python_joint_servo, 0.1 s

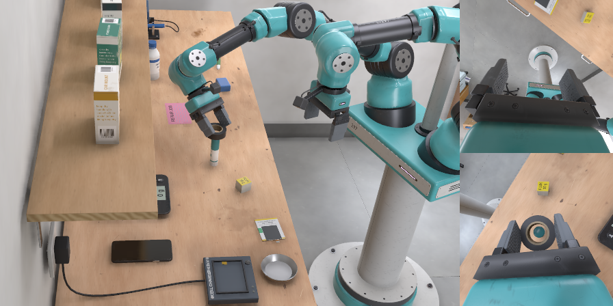R joints -7 60 46 26 87 75, 760 -88 137, -25 69 -68, 94 33 0, 59. L joints -14 30 75 -20 81 18, 661 249 334, 0 0 -100, 0 -100 0, 94. Camera 1564 1271 1200, -43 -68 -59, -87 48 8
right.servo_j([-0.116, 1.050, 0.804, 0.461, 1.514, 1.316])
right.gripper.move(0.059)
left.servo_j([-0.238, 0.522, 1.304, -0.344, 1.412, 0.309])
left.gripper.move(0.094)

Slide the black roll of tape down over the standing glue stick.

right.servo_j([-0.115, 1.052, 0.809, 0.461, 1.509, 1.312])
right.gripper.move(0.049)
